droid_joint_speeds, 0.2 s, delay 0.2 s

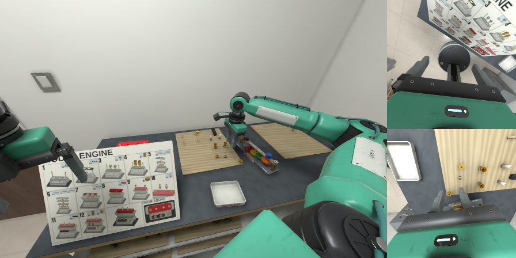R joints 102 85 -94 115 95 -96 -43, 457 -475 151, 1 2 -100, 96 -28 1, 37. L joints 117 39 -83 120 -60 99 -95, 411 122 317, 0 0 -100, 0 -100 0, 110. Torso joints 546. Base. Head -32 33. Camera 130 -49 557, 71 -44 -55, -53 -85 0

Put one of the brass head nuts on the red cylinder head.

[-0.29, 0.23, -0.17, -0.03, -0.20, 0.40, -0.30, 0.66, 0.00, 0.00, 0.00, 0.00, 0.00, 0.00, -0.01, 0.00, 0.000, 0.000, 0.000, 0.00, 0.00, 0.00]
